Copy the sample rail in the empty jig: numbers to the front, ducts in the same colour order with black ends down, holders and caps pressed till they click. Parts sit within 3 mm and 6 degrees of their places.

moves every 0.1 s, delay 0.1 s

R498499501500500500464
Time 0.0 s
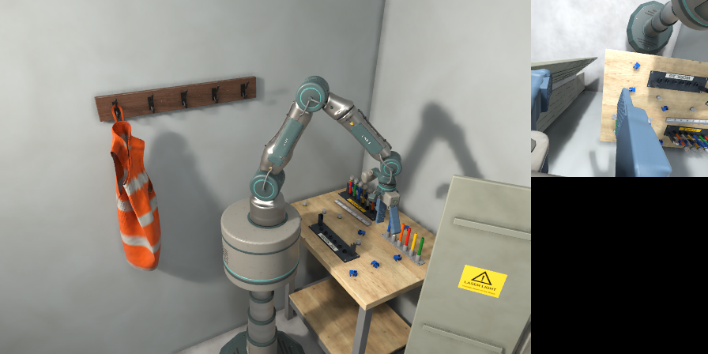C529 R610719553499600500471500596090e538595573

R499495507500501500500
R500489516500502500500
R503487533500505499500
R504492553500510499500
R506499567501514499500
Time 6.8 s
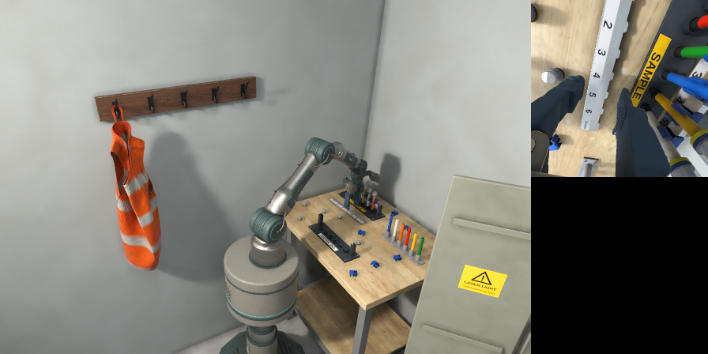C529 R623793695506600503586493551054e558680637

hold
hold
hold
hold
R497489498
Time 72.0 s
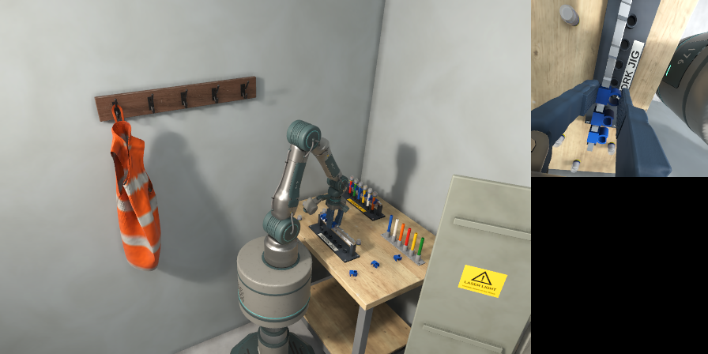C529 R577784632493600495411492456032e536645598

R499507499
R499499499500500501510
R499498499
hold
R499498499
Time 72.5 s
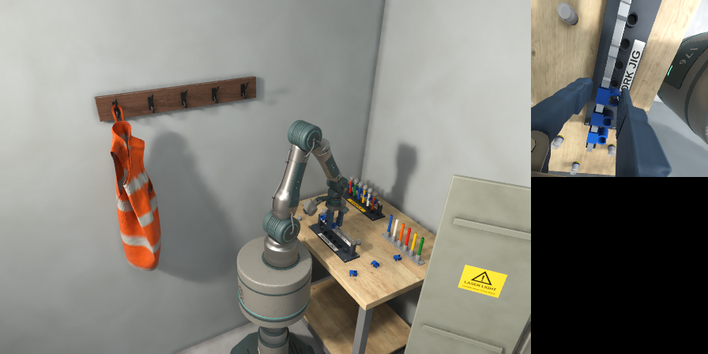C529 R577785632493600496411492456043e537645599

hold
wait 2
R498499499
R497497498
R497488498
R500477496500500500504
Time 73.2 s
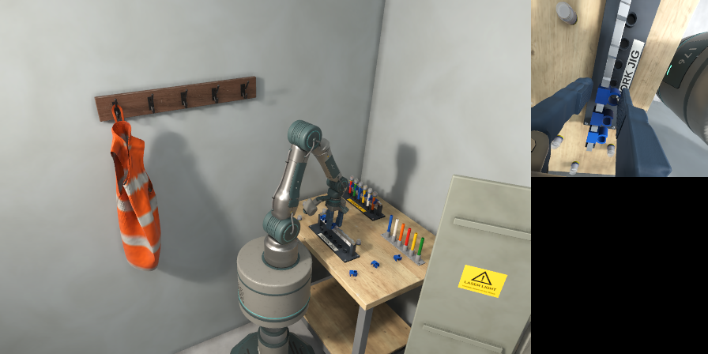C529 R577785632493600495411492456043e536645598

R512468486
R525466473499504499500
R534476464499518499500
R535488463498531499500
R533498465497539499500
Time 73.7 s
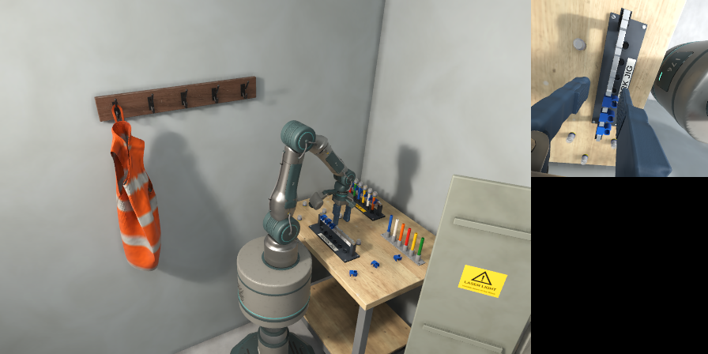C529 R585772623493600496407492464047e530643590

R530501468497541499500
R527503471497541499500
R527504471497541499500
R527506471496541499500
R529508469496540499500
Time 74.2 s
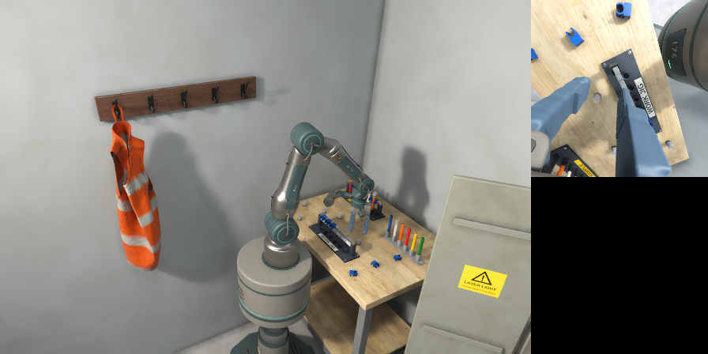C529 R600772608491600497406493533047e539645589

R532515466497535499500
R535522464498528499500
R532533467498516499500
R525539473499506499500
R514537484
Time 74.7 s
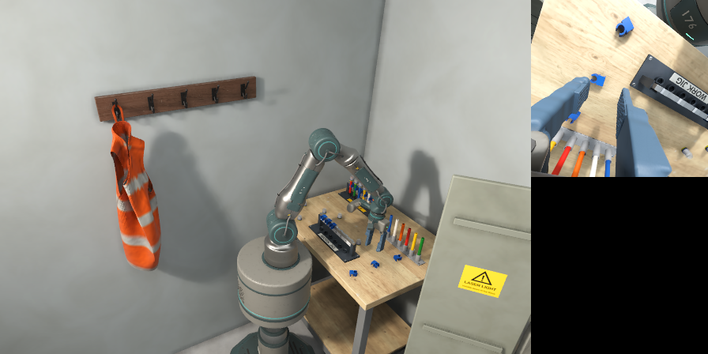C529 R617782591490599498437495577047e557651586

R505529493
R500516499
R499507501
hold
hold
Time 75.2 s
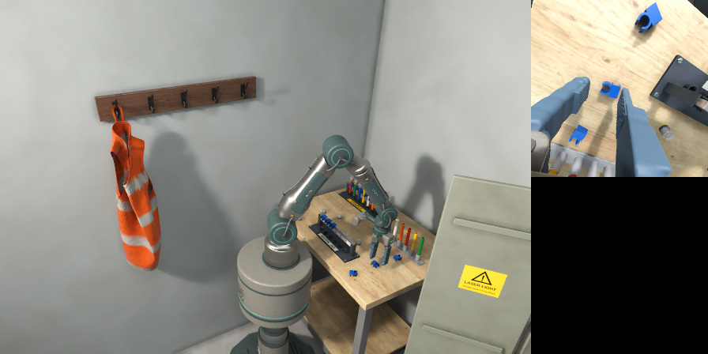C529 R621794587490600498437496577047e567656585

hold
hold
hold
R499499501
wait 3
R498509501500502500500
R498518502499503499500
R498521502
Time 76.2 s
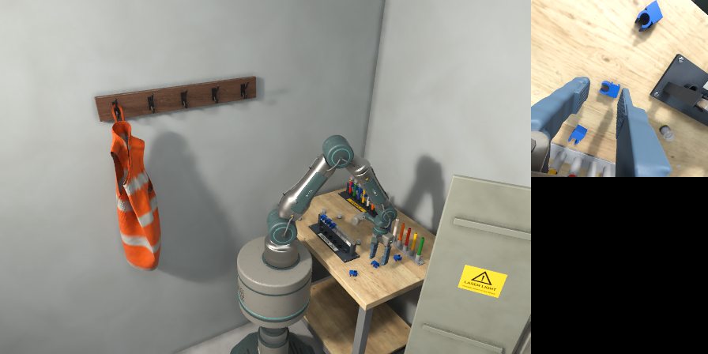C529 R621796588491600498437496578047e568657585

R499516501
R499508500
hold
R499499500500500500460
R499500500500500500460
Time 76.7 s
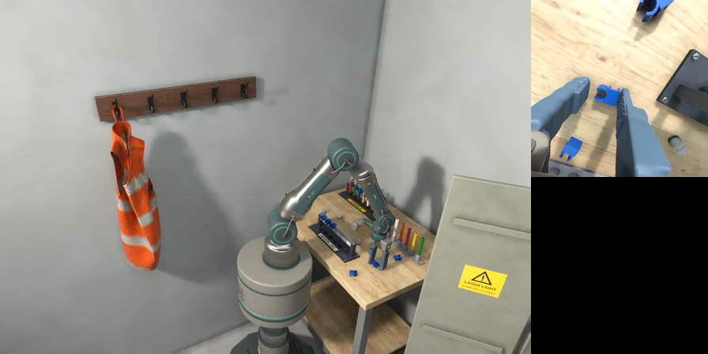C529 R621803588491600497439497579047e573660586

R499499500500500500460
R499499500500500500461
hold
hold
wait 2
R499488500500502500500
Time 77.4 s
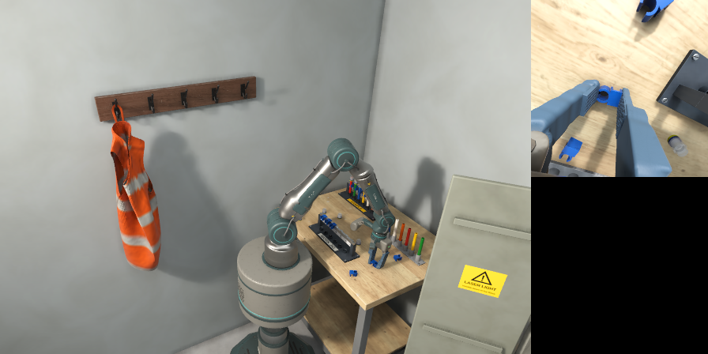C529 R621803588491600497439497579032e573660586

R499475501500507499500
R495458506500520498500
R490450511500532498500
R485450518500539498500
R481459523500540499500
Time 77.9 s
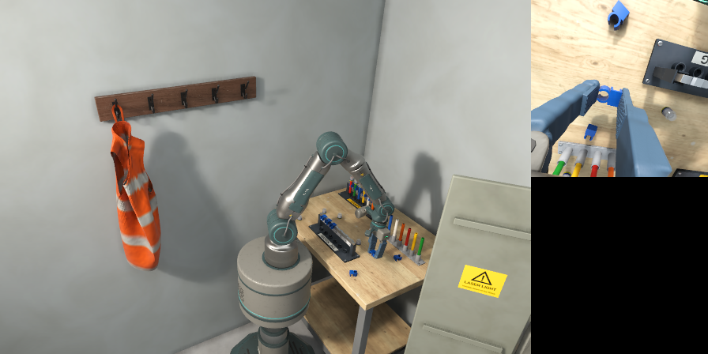C529 R619786591493600499467499594032e561653585

R478470528501541500500
R476478530501541500500
R473485533502541500500
R472489534502541500500
R470493536502541500500
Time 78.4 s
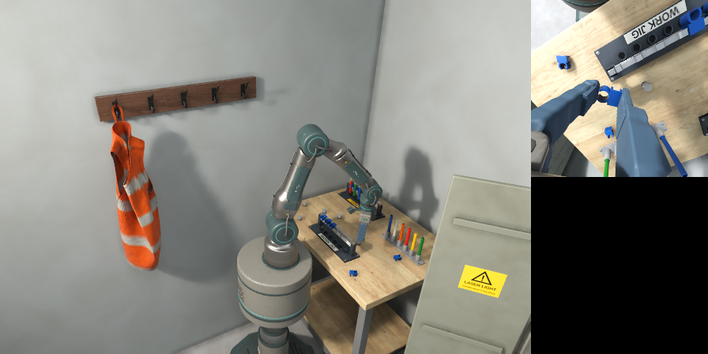C529 R607774605496600504537498593032e543646587

R469495538502541501500
R466499541503539501500
R467504540503535501500
R475512529502523501500
R486516517502511501500
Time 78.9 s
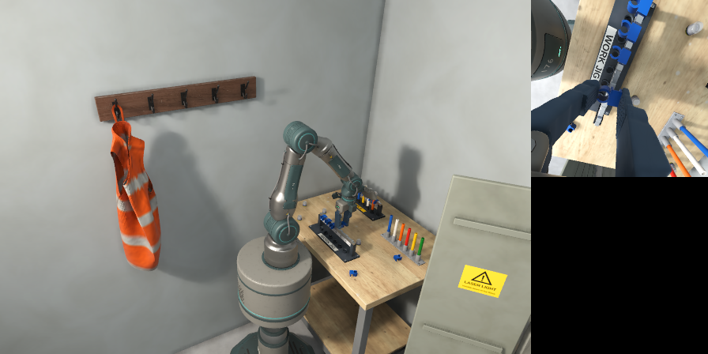C529 R591774624499600508587497550032e531643589

R495513506
R498506501
R499501499500500500500
hold
hold
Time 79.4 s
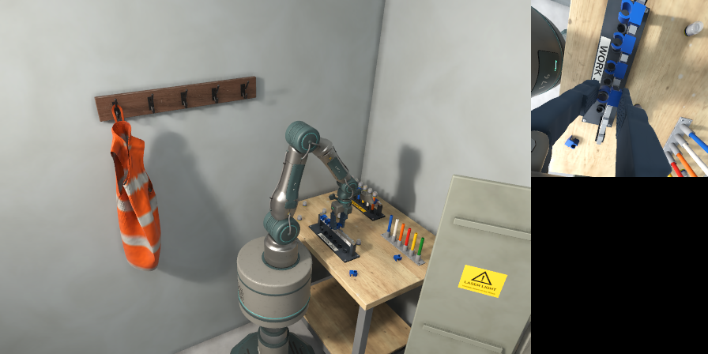C529 R589779627499600509589497545032e534644591

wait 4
R499499498
hold
hold
hold
R499501499
R498503498501501500500
